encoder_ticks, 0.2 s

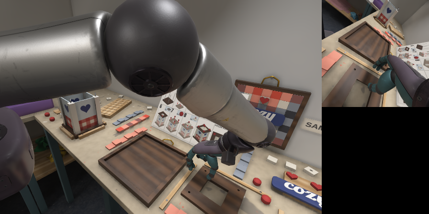R joints 52 79 36 54 -8 75 -125, 534 -248 59, 0 0 -100, -5 100 0, 48, tips 15 15 124, 24 79 125, 6 78 125, -10 40 66, -22 39 60. Torso joints 776. Base. Camera 152 -400 466, 67 62 -41, 69 -72 4
2641,2952,2462,2667,1957,2903,627,48,15,15,124,24,79,125,6,78,125,-10,40,66,-22,39,60,776,0,0,2048

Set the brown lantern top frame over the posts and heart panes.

2637,2975,2457,2654,1953,2894,618,48,15,15,124,24,79,125,6,79,125,-10,41,67,-21,40,59,776,0,0,2048
